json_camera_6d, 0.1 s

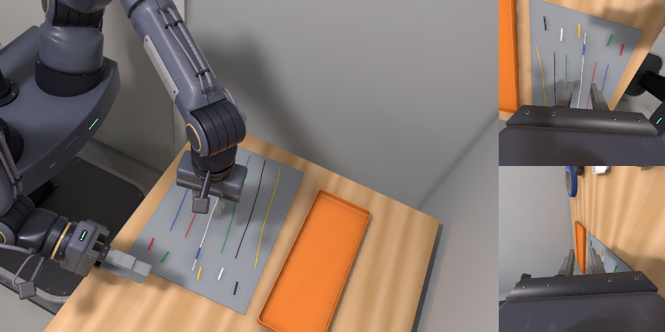R -180 176 739, 87 43 24, -44 45 78, 27. L -74 72 835, -11 57 81, -96 -27 5, 33. Camera 818, 11 -57 -81
{"right": {"position": [-0.180, 0.176, 0.739], "rotation": [-0.227, 0.780, -0.583, -0.436, 0.454, 0.777], "gripper": 0.027}, "left": {"position": [-0.074, 0.072, 0.835], "rotation": [-0.251, 0.775, -0.579, -0.961, -0.270, 0.055], "gripper": 0.033}}

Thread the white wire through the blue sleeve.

{"done": true}
